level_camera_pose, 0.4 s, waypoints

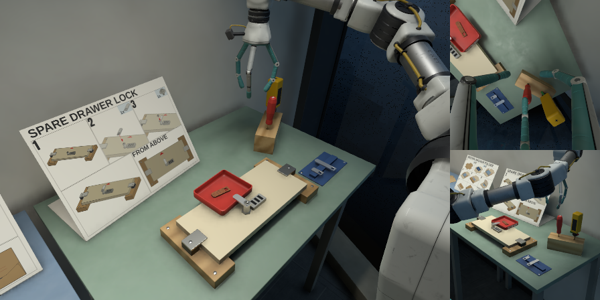R 99 392 878, 0 100 -2, 30 2 95, 76, tips 0 -44 199, 38 22 200, -38 22 199. Base. Camera 625, 2 58 81, 100 -3 0
R525598470500600498530502595076t500500500i500500500m500500500 B500500500

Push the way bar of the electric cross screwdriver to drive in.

R529592497500600499499501600076
